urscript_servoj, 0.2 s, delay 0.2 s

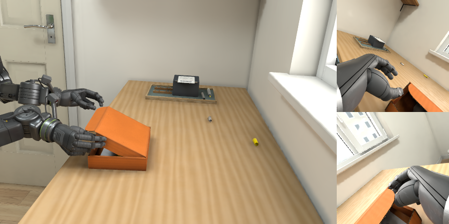R joints 0 7 -35 103 -66 -59 150, 527 -100 83, 92 29 -27, 32 -95 6, 0, tips 13 35 103, 20 47 105, 6 47 106, -9 36 47, -18 35 42. L joints -5 20 -40 119 -60 -64 144, 475 116 103, 88 -36 -32, -42 -90 -12, 27, tips 13 -20 105, 20 -59 105, 5 -60 105, -9 -34 55, -19 -34 49. Torso joints 701. Base. Camera 674 -834 443, 3 94 -35, 100 -2 5
servoj([0.0030, 0.1271, -0.6144, 1.8055, -1.1536, -1.0344, 2.6264]) # right
rq_move(255) # right
set_thumb([0.013, 0.035, 0.103]) # right
set_index([0.020, 0.047, 0.105]) # right
set_middle([0.006, 0.047, 0.106]) # right
set_ring([-0.009, 0.036, 0.047]) # right
set_little([-0.018, 0.035, 0.042]) # right
servoj([-0.0862, 0.3425, -0.6956, 2.0759, -1.0411, -1.1116, 2.5116]) # left
rq_move(169) # left
set_thumb([0.013, -0.020, 0.105]) # left
set_index([0.020, -0.059, 0.105]) # left
set_middle([0.005, -0.060, 0.105]) # left
set_ring([-0.009, -0.034, 0.055]) # left
set_little([-0.019, -0.034, 0.049]) # left
set_torso([0.701])
set_base([0.000, 0.000, 0.0000])

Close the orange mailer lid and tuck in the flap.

servoj([0.0036, 0.1266, -0.6140, 1.8051, -1.1504, -1.0345, 2.6238]) # right
set_thumb([0.014, 0.045, 0.099]) # right
set_index([0.019, 0.042, 0.104]) # right
set_middle([0.005, 0.042, 0.104]) # right
servoj([0.0682, 0.5865, -0.7449, 2.2624, -0.6152, -1.0650, 2.0575]) # left
rq_move(156) # left
set_thumb([0.013, -0.018, 0.105]) # left
set_index([0.020, -0.062, 0.105]) # left
set_middle([0.005, -0.062, 0.105]) # left
set_little([-0.018, -0.034, 0.049]) # left
